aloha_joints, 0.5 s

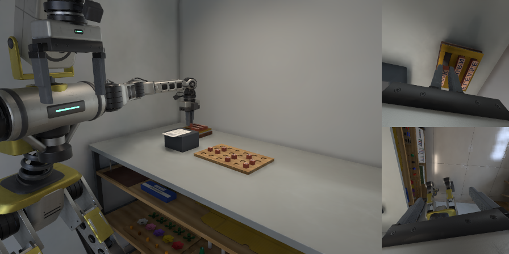R joints 151 36 -108 104 -39 99 -116, 313 -135 336, 0 0 -100, 0 -100 0, 110. L joints 94 115 -89 65 -94 93 114, 113 735 67, 0 1 -100, 27 96 1, 15. Torso joints 293. Base. Camera 724 -478 396, -43 87 -25, 89 45 0
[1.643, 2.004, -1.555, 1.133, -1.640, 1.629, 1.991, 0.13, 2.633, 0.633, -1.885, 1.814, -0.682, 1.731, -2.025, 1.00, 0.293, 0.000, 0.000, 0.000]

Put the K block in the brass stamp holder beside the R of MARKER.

[1.648, 2.001, -1.614, 1.138, -1.623, 1.580, 2.002, 0.00, 2.633, 0.633, -1.885, 1.814, -0.682, 1.731, -2.025, 1.00, 0.293, 0.000, 0.000, 0.000]
